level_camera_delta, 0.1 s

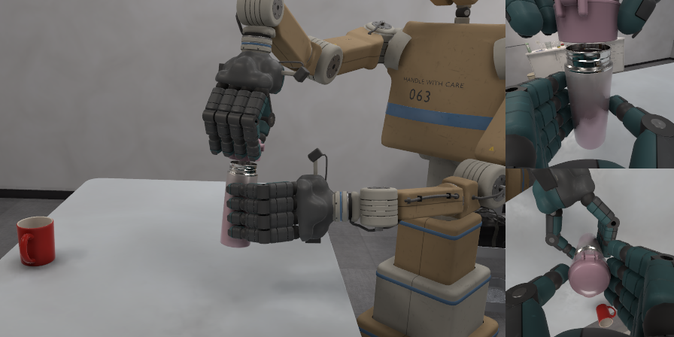R -8 233 1039, -8 99 -14, -49 -16 -86, 56, tips 0 -44 180, 43 38 183, 14 38 183, -14 38 183, -43 37 183. L -8 358 1024, -99 8 15, 16 13 98, 56, tips 0 42 180, 43 -40 183, 14 -40 184, -14 -40 184, -43 -40 183. Camera 1353, 1 26 96, 100 -3 0

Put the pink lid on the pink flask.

R499502500500500500485t500523495i500490498m500492499r500492499l500490498 L500500500500500500485t500479495i500510498m500510498r500510498l500510498
